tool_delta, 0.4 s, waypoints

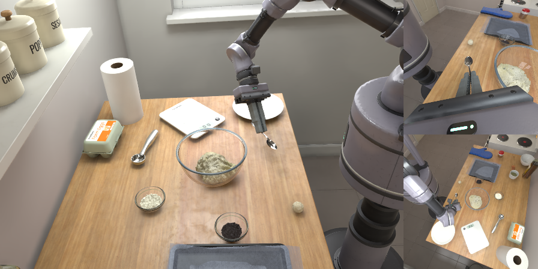R 145 706 902, 19 68 -71, -87 -21 -44, 6. Camera 813, -4 62 78, 100 6 0

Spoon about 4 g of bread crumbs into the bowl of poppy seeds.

R535545478512487452494
